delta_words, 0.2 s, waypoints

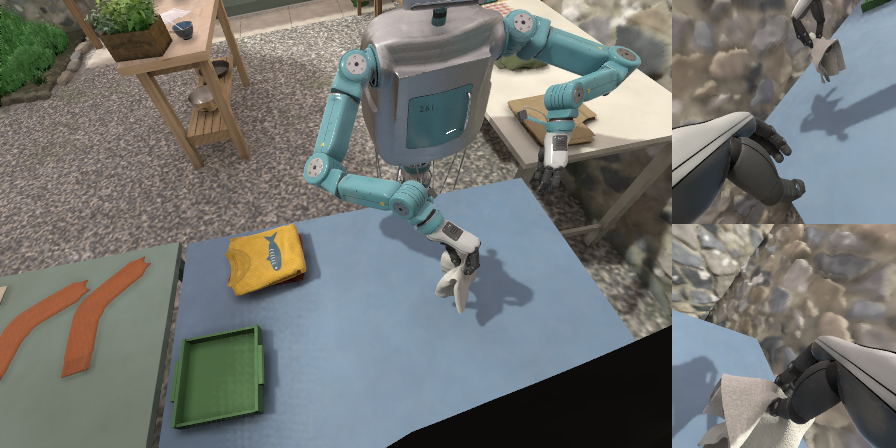R 231 733 399, 25 94 -22, 74 -33 -59, 5, tips 8 28 125, 22 47 124, 1 50 128. L 490 736 650, -1 100 -6, 12 6 99, 36, tips 15 -21 124, 21 -72 125, 4 -73 125. Base. Camera 938, -10 80 60, 99 12 0

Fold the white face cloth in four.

R left 10 up 2 near 38 tipnear 3 cw 11 tipright 4 close 5t509531490i497485493m503488493 L left 5 up 1 near 4 cw 4 open 1t500500500i500500500m500499500 B500501500
